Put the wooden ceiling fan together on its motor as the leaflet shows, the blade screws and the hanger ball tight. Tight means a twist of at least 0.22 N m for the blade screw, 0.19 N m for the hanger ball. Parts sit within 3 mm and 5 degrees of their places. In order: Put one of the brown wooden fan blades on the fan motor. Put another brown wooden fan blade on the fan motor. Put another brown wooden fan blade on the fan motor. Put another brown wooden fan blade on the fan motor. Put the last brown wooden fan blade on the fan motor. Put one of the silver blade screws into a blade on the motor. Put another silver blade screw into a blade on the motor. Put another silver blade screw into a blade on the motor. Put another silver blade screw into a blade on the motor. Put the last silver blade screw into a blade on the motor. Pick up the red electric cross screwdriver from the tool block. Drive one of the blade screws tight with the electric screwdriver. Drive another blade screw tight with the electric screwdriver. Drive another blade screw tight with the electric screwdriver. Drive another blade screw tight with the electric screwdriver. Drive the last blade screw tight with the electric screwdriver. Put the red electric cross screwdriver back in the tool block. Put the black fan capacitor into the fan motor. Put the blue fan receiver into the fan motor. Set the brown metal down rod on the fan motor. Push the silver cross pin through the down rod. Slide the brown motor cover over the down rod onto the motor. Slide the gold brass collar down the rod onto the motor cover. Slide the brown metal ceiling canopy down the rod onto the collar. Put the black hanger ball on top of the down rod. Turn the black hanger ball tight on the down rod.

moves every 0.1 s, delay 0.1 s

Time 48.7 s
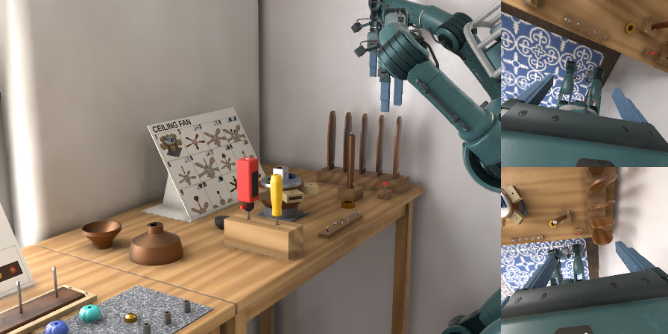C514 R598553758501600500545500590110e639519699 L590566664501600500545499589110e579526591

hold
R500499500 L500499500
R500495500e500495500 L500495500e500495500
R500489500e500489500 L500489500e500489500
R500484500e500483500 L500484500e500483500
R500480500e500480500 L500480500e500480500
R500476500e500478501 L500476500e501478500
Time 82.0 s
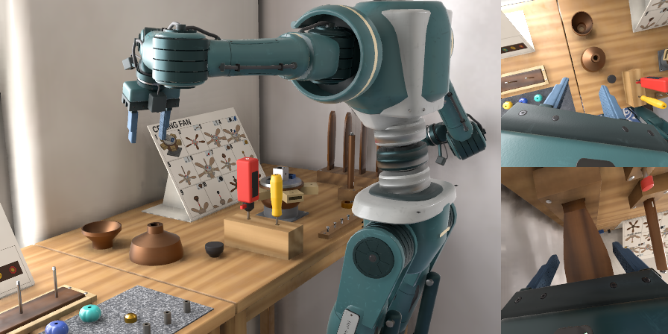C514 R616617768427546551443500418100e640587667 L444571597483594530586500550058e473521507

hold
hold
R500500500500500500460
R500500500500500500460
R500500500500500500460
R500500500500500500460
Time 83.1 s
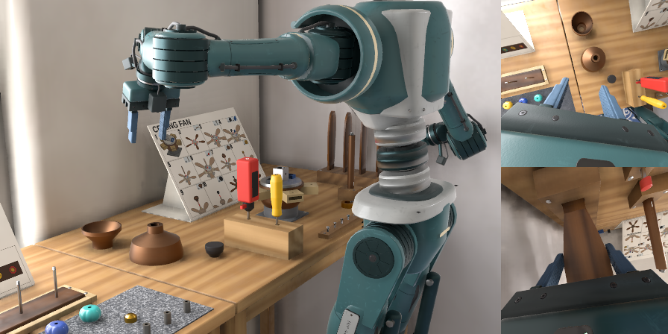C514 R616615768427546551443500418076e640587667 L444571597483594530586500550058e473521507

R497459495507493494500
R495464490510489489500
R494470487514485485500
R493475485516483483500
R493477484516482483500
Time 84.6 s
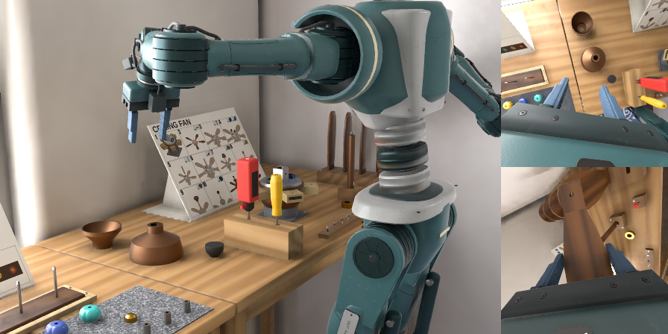C514 R609573747432567530546570445076e659571666 L444571597483594530586500550058e473521507

R496490485515477488500
R495492484515476488500
R495496484515476489500
R495499484514476490500
R494502484514476490500
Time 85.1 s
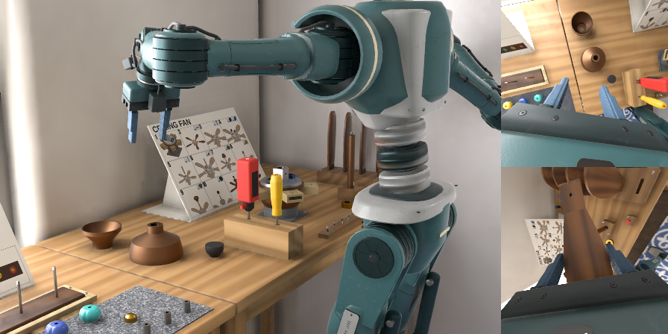C514 R607568739437575522575565493076e661567667 L444571597483594530586500550058e473521507

R492505484514475490500
R491510484514475491500
R490514484513475492500
R489519484513474492500
R487523484513473492500
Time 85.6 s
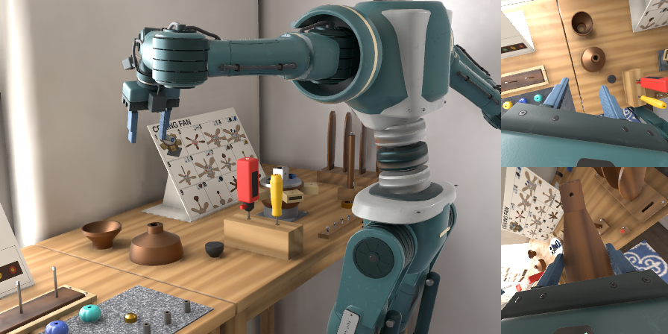C514 R603572730442580514576547544076e662567665 L444571597483594530586500550058e473521507

R485528484513474493500
R483533484513473494500
R482539484512473494500
R480544484512473494500
R479547485511474495500
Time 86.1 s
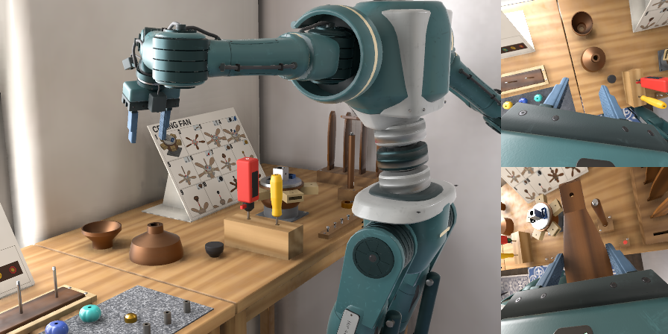C514 R594589722447585506548523585076e661570660 L444571597483594530586500550058e473521507

R479547486510476497500
R481543487509479497500
R483539489508482497500
R487530492506486498500
R490523494504489499500
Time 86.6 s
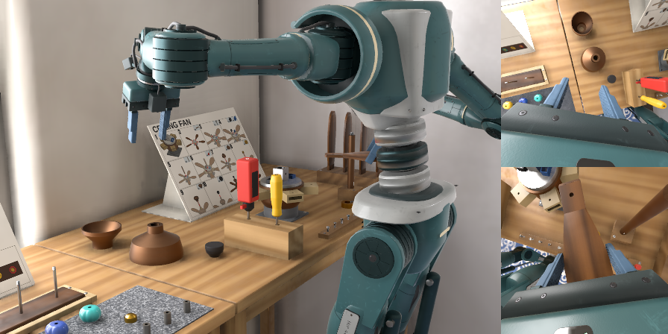C514 R584613714452588500509505600076e659573658 L444571597483594530586500550058e473521507

R494514496503493499500
R497506498
hold
hold
hold
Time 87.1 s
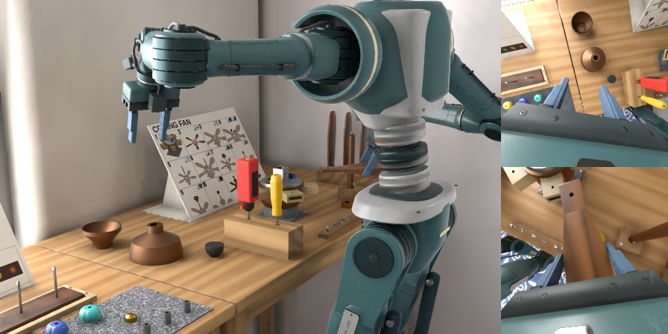C514 R581620712453588499497500600076e658573659 L444571597483594530586500550058e473521507

R500508493
R499516485
R498519481501500501500
R498518482
R499517485
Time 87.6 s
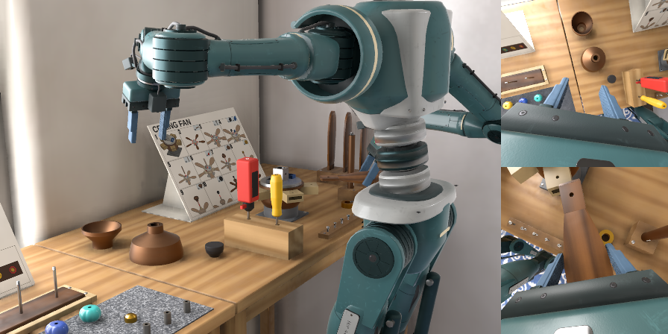C514 R580625707453588499498500600076e658574654 L444571597483594530586500550058e473521507

R499513488
R497507493
R495502498
R493500500
R492499500
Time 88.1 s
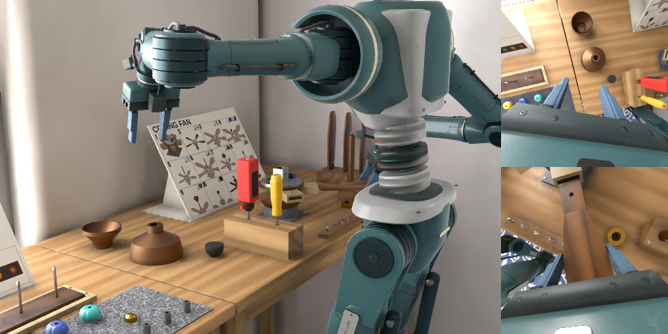C514 R579631702453588500498499600076e658576650 L444571597483594530586500550058e473521507

R495499500
hold
hold
R490500500
R481500500
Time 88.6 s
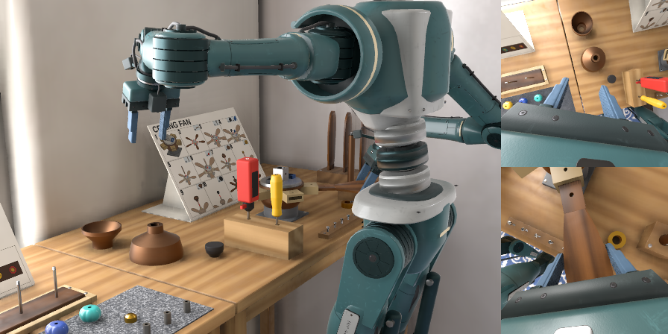C514 R577631702453588499497499600076e657577651 L444571597483594530586500550058e473521507

R480500500
R484500500
R488499500
R490499500
hold
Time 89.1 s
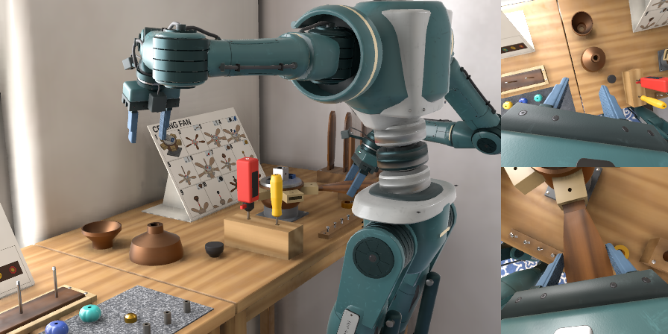C514 R568631702453588499497499600076e652581655 L444571597483594530586500550058e473521507

hold
hold
R498500500501500501518
hold
R499500500
hold
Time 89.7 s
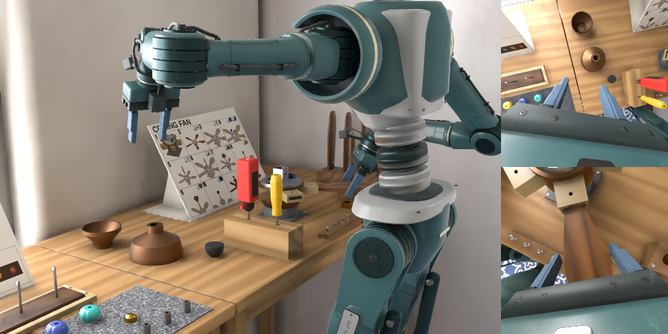C514 R567631702453588500497498600093e651581655 L444571597483594530586500550058e473521507

hold
hold
R504492500
R512477500
R518467501497503501500
R520466503493509501500
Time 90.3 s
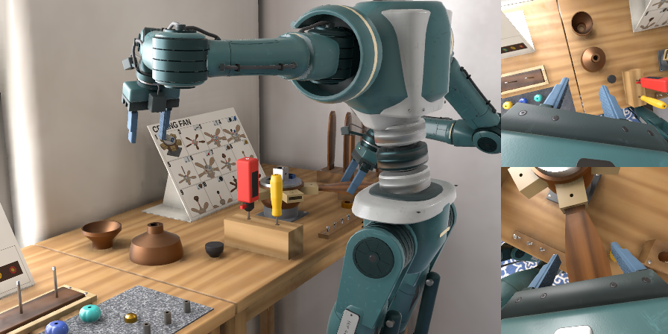C514 R569626702453588500497498600094e653579655 L444571597483594530586500550058e473521507

R518469506489516502500
R516473508485521503500
R515478509483523504500
R514480510483524504500
R514481511483524504500
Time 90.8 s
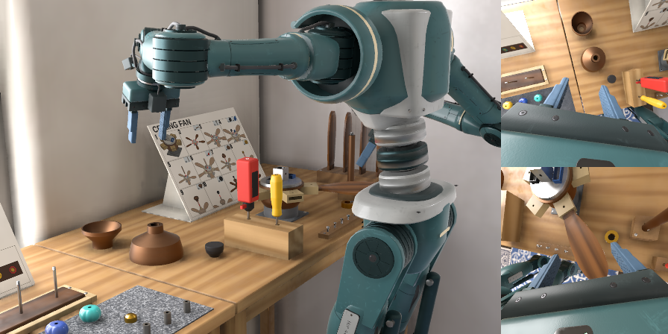C514 R578612705449586497522517596094e657576653 L444571597483594530586500550058e473521507

R514483511483524504500e495505498
R514485512483524504500
R513487512483524504500
R514489512483524504500
R513491513483524504500
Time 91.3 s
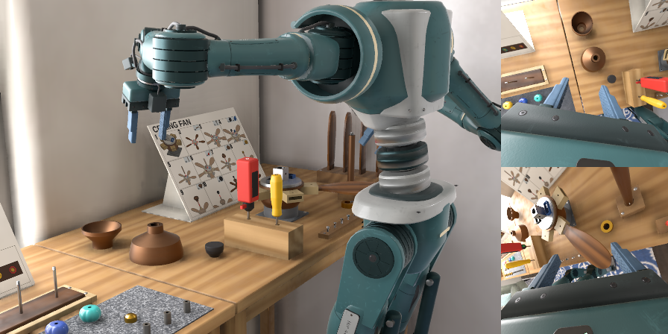C514 R586602711440580495560549563094e655578652 L444571597483594530586500550058e473521507

R513492513483524504500
R513494514483524504500
R513496515483524505500
R512497516483524505500
R512498517483524506500
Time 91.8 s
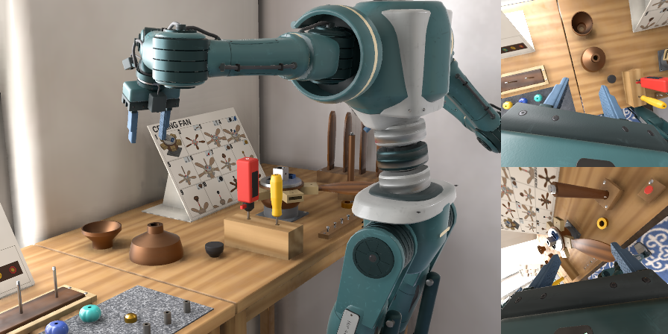C514 R593598719433574499573567513094e654579652 L444571597483594530586500550058e473521507

R512500518483524506500
R512502518483523506500
R512503519483524506500
R512504520483524507500
R512506521483523507500
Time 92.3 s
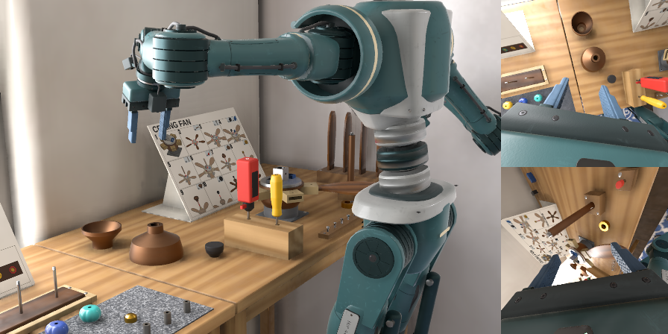C514 R599598728427568507560569460094e652581653 L444571597483594530586500550058e473521507

R512507521484523508500
R512508523484524508500
R512509523484523509500
R512510525484523509500
R512512525484522510500
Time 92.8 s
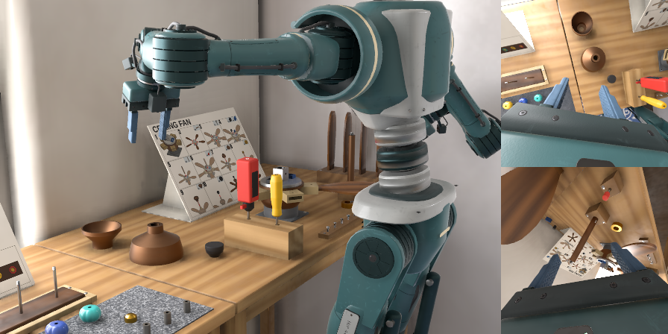C514 R606602740423560520523556421094e648584656 L444571597483594530586500550058e473521507

R512512526484523511500
R512513527484523511500
R511514528485522511500
R510515527486521511500
R510514525487520511500
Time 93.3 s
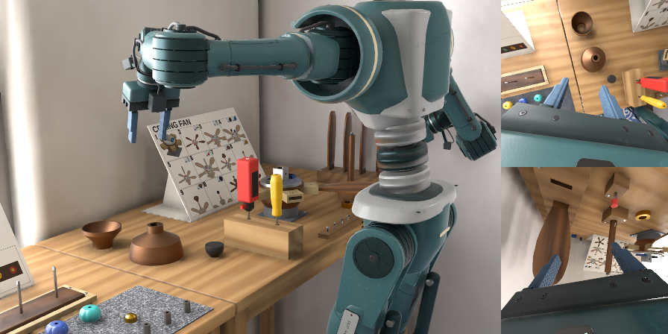C514 R612609755423553535477529407094e644586661 L444571597483594530586500550058e473521507

R509513523488517510500
R508511520490514508500
R506509515493512506500
R505506511495509505500
R503504507496506503500
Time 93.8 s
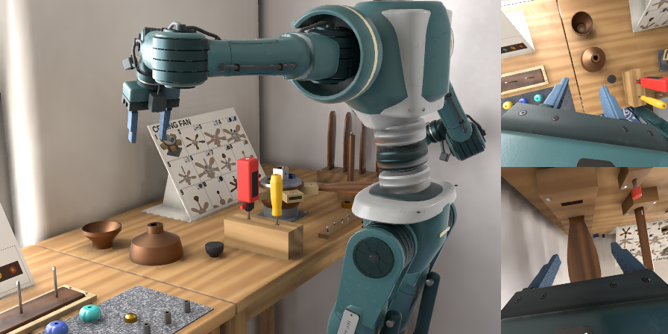C514 R616615766427549547448504415094e639588667 L444571597483594530586500550058e473521507

hold
hold
R500500500
hold
R495504504501500500496
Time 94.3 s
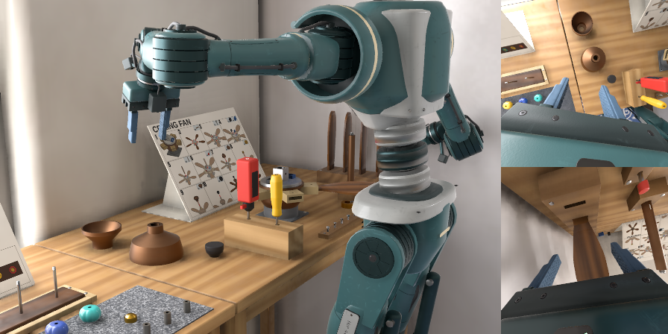C514 R617616768428549549443500418094e638588668 L444571597483594530586500550058e473521507

R484511510501501501500
R476516515
R475516517500501500500
R479514516
R483512512
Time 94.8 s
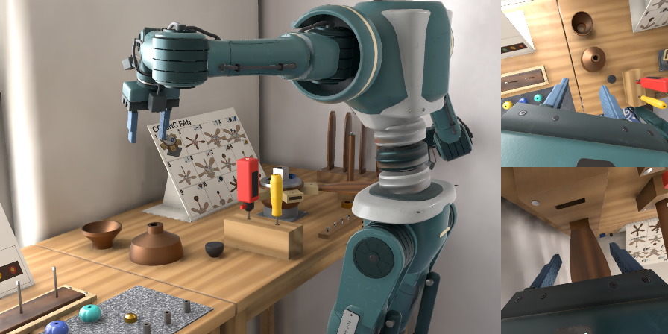C514 R607623774428548551442500418090e633589672 L444571597483594530586500550058e473521507

R488508508
hold
hold
hold
R500500500500500500460
R500500500500500500460
